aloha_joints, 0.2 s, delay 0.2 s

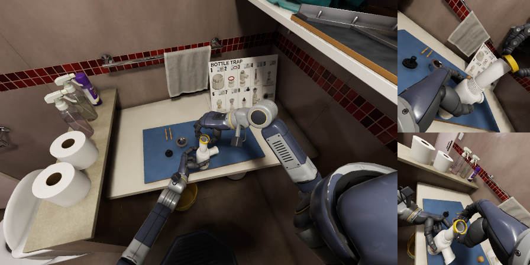R joints 66 39 -72 113 65 -73 -21, 445 -125 1034, 11 22 -97, 63 74 24, 32, tips 15 18 124, 24 65 126, 6 66 125, -10 43 56, -22 42 51. L joints 21 -2 -56 73 -12 12 95, 452 -125 896, 25 -96 -14, -97 -25 0, 51, tips 15 -9 124, 23 -75 125, 6 -76 124, -10 -43 56, -22 -42 51. Torso joints 666. Base. Head -14 52. Camera 105 -20 1520, 60 -15 -79, -24 -97 0
[0.360, -0.041, -0.976, 1.271, -0.213, 0.216, 1.656, 0.53, 0.015, -0.009, 0.124, 0.023, -0.075, 0.125, 0.006, -0.076, 0.124, -0.010, -0.043, 0.056, -0.022, -0.042, 0.051, 1.153, 0.675, -1.253, 1.979, 1.129, -1.274, -0.367, 0.33, 0.015, 0.018, 0.124, 0.024, 0.065, 0.126, 0.006, 0.066, 0.125, -0.010, 0.043, 0.056, -0.022, 0.042, 0.051, 0.666, 0.000, 0.000, 0.000, -0.246, 0.908]

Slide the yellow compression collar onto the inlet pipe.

[0.360, -0.042, -0.976, 1.271, -0.214, 0.215, 1.657, 0.38, 0.018, -0.048, 0.116, 0.022, -0.056, 0.121, 0.005, -0.057, 0.118, -0.010, -0.043, 0.055, -0.022, -0.042, 0.051, 1.134, 0.677, -1.252, 1.965, 1.121, -1.263, -0.365, 0.18, 0.018, 0.032, 0.122, 0.023, 0.055, 0.123, 0.006, 0.061, 0.123, -0.011, 0.042, 0.057, -0.022, 0.042, 0.051, 0.666, 0.000, 0.000, 0.000, -0.243, 0.908]
